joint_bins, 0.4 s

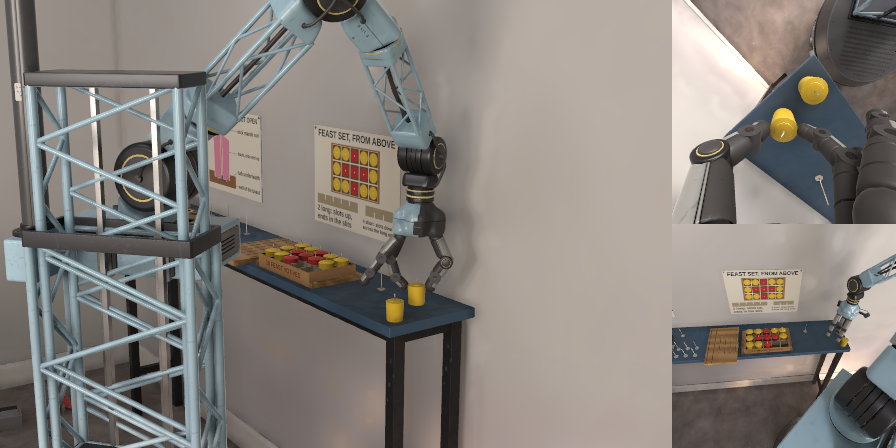R joints 97 41 47 122 -48 39 -113, 333 -463 75, -1 2 -100, -9 100 2, 34, tips 0 -30 176, 30 111 168, 0 27 178, -30 108 170. Torso joints 495. Camera -1497 -778 609, 94 26 -22, 26 -97 0

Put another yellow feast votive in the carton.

114 111 143 144 139 127 155 32 128 128 128 128 122 131 128 128 128 128 124 130 128
